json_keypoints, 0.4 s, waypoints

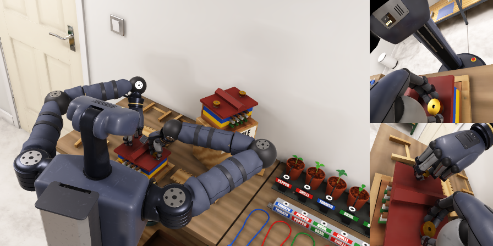R 428 -52 111, 0 -1 -100, 74 67 -1, 20, tips 14 30 124, 24 65 125, 6 64 125, -10 42 56, -22 42 51. L 476 75 112, 0 0 -100, 98 21 0, 25, tips 15 -27 125, 24 -66 126, 6 -66 125, -10 -43 56, -22 -42 51. Base. Camera -672 -394 1153, 78 17 -61, 26 -96 7
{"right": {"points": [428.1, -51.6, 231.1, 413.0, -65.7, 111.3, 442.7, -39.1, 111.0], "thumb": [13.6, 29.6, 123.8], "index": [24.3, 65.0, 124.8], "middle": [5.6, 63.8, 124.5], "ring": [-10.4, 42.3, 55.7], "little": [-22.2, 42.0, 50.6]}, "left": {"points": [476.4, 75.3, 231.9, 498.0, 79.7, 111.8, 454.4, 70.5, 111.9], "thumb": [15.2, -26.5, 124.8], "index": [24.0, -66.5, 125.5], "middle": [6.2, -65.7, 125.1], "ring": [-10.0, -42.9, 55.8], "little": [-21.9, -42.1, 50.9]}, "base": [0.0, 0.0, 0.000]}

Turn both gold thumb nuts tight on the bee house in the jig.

{"right": {"points": [428.6, -51.1, 231.9, 416.0, -51.3, 111.9, 441.1, -51.0, 111.9], "thumb": [14.9, 33.0, 122.8], "index": [23.8, 63.1, 124.3], "middle": [5.7, 62.3, 124.0], "ring": [-10.7, 42.5, 55.6], "little": [-21.6, 41.6, 50.9]}, "left": {"points": [475.9, 74.8, 231.5, 493.4, 94.1, 111.5, 458.7, 55.6, 111.4], "thumb": [15.3, -23.7, 124.8], "index": [24.0, -70.1, 125.7], "middle": [5.9, -68.7, 125.2], "ring": [-9.9, -40.9, 61.4], "little": [-21.6, -40.2, 56.5]}}
